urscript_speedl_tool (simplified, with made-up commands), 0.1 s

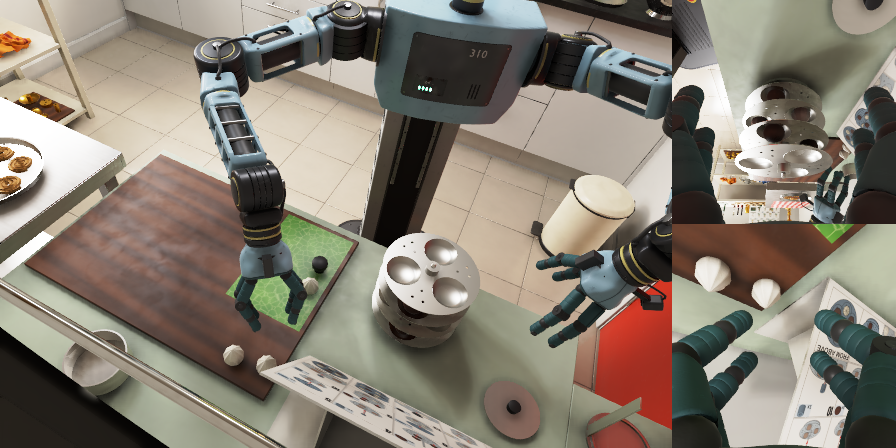R -49 663 357, 14 84 -52, 97 -2 24, 44, tips 19 -30 131, 19 30 131, -19 30 131, -19 -30 131. L 403 586 363, -35 93 14, -37 0 -93, 112, tips 19 66 131, 19 -66 131, -19 -66 131, -19 66 131. Base. Camera 776, 7 76 65, 100 -9 0

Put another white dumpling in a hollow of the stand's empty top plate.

right: speedl(in_tool([-0.006, -0.155, 0.087, 0.19, 0.07, 0.32]), a=5)
right: rq_move(154)
right: set_thumb([0.000, 0.000, 0.000])
right: set_index([0.000, 0.000, 0.000])
right: set_middle([0.000, 0.000, 0.000])
right: set_ring([0.000, 0.000, 0.000])
left: speedl(in_tool([0.000, 0.000, 0.000, 0.00, 0.00, 0.00]), a=5)
left: rq_move(0)
left: set_thumb([0.000, 0.000, 0.000])
left: set_index([0.000, 0.000, 0.000])
left: set_middle([0.000, 0.000, 0.000])
left: set_ring([0.000, 0.000, 0.000])
set_base([0.000, 0.000, 0.00])
